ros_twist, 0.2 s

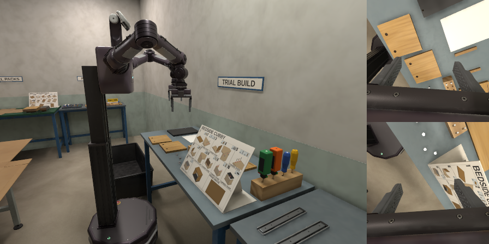R 426 -245 359, 0 0 -100, 98 -20 0, 90. L 456 258 356, -1 1 -100, 98 -21 -1, 90. Base. Camera 255 -1317 556, 16 96 -24, 99 -17 0

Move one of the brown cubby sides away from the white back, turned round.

right_twist: {linear: {x: -0.063, y: 0.149, z: -0.161}, angular: {x: -0.02, y: 0.01, z: -0.59}}
right_gripper: {position: 0.090}
left_twist: {linear: {x: 0.023, y: -0.104, z: -0.178}, angular: {x: 0.01, y: -0.02, z: -0.68}}
left_gripper: {position: 0.090}
cmd_vel: {linear: {x: 0.000, y: 0.000}, angular: {z: 0.00}}
